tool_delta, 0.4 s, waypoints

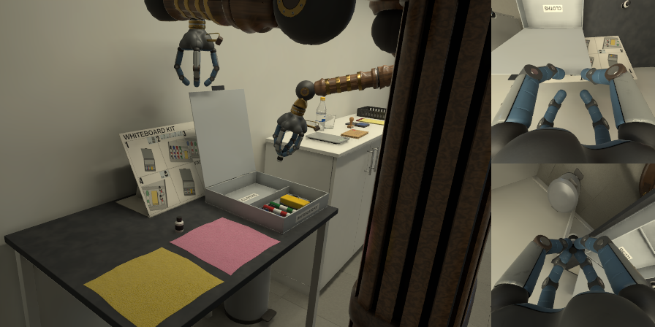R 184 417 1548, -25 96 11, -63 -8 -77, 12, tips 0 -16 178, 16 0 178, 0 16 177, -16 0 178. L -172 120 1370, 1 100 0, 10 0 -100, 50, tips 0 34 179, 35 0 179, 0 -35 179, -35 0 179. Base. Camera 560, 2 30 95, 100 -6 0

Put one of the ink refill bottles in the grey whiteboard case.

R594507475506493530488t500508496i489499494m499491495r509499495 L498497488501499500501t500500501i499500500m500500500r500500500
